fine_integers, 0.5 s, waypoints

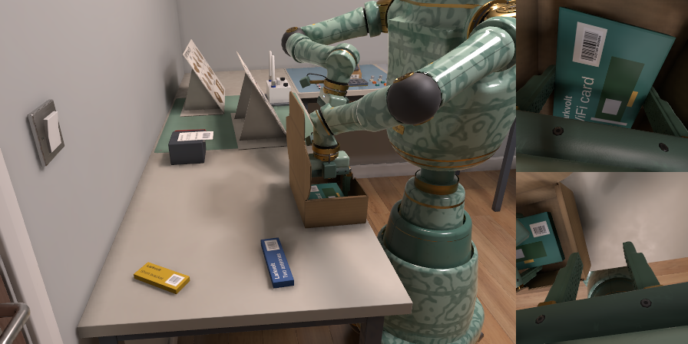R 355 -61 936, 24 -3 -97, -12 -99 0, 50. L 403 94 817, -1 0 -100, -99 12 1, 99. Base. Camera 781 1018 1370, -19 -88 -43, -97 23 -4
35475,-6103,93575,30949,-1891,3762,5011,40289,9433,81702,20777,-23504,-161,9854,0,0,0

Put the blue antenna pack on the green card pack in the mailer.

35451,-6113,93557,30948,-1892,3765,5011,40302,9448,81734,20775,-23501,-164,10554,-5,6,5
